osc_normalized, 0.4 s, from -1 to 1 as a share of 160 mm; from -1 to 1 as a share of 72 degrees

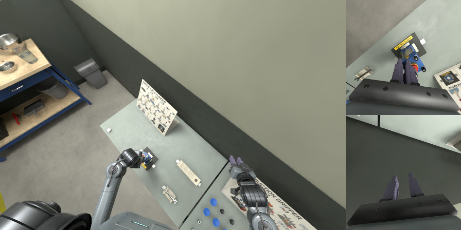R 363 -300 314, 71 0 -71, 0 100 -1, 30. L 223 241 169, 0 0 -100, 97 23 0, 9. Base. Head 15 64. Camera 220 16 992, 42 11 -90, 26 -97 0

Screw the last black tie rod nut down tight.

[0.000, 0.000, 0.000, 0.000, 0.000, 0.000, 0.37, 0.000, 0.000, 0.000, 0.000, 0.000, 0.000, 0.49, 0.000, 0.000, 0.000, 0.000, 0.000]
